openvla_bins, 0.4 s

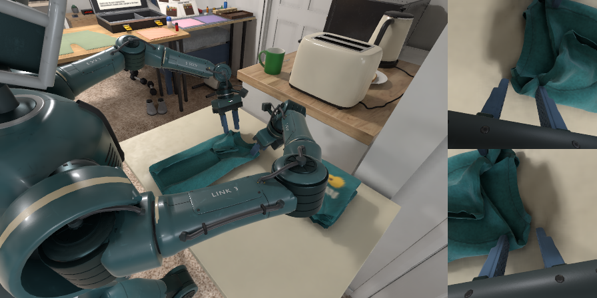R 123 1 795, -30 48 83, 79 -36 50, 42. L 30 -81 879, 18 92 35, -79 35 -50, 42. Base. Camera 553, 3 -74 -67

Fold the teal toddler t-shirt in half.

128 130 130 128 128 128 97 128 129 129 128 128 128 97 128 128 128
